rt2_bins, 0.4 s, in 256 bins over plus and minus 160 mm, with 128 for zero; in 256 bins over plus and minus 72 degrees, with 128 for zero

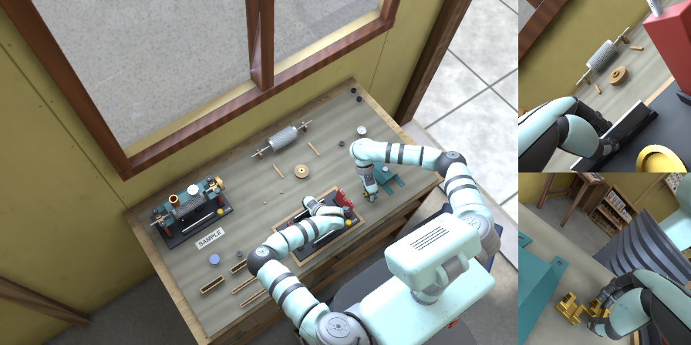R 403 -242 26, 0 0 -100, -96 28 0, 20, tips 13 23 104, 20 56 105, 5 56 105. L 469 -18 50, 8 0 -100, -100 -4 -8, 0, tips 13 -31 105, 20 -44 106, 6 -44 106. Base. Camera 45 435 1609, 37 -22 -90, -55 -83 -3

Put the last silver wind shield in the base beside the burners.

0 128 128 128 128 128 128 225 128 130 128 128 125 128 128 125 128 128 128 128 128 128 128 232 128 130 128 128 123 128 128 124 128 128 128 128
